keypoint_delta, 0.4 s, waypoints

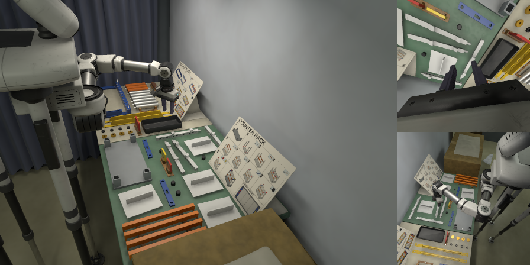R -118 668 1227, 4 100 8, -87 0 50, 36. Base. Camera 908, 3 55 84, 100 -6 0

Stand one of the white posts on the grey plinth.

R637576526500498545485497498 B500500500
